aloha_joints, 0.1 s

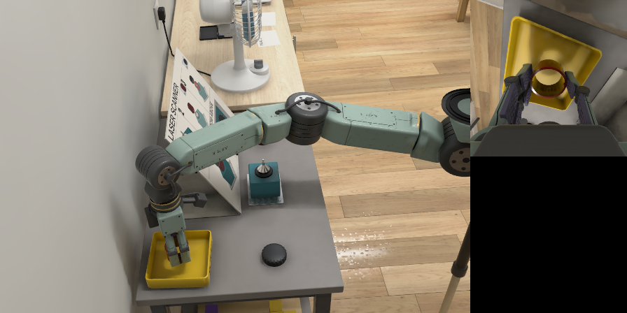R joints -1 100 -90 51 -83 96 -161, 825 306 55, 0 0 -100, 56 -83 0, 52. Torso joints 578. Base. Camera 438 976 954, 24 -72 -65, -96 -26 -7
[-0.024, 1.741, -1.567, 0.886, -1.443, 1.681, -2.815, 0.44, 0.578, 0.000, 0.000, 0.000]

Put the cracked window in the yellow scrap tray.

[-0.014, 1.718, -1.575, 0.908, -1.452, 1.656, -2.805, 0.40, 0.578, 0.000, 0.000, 0.000]
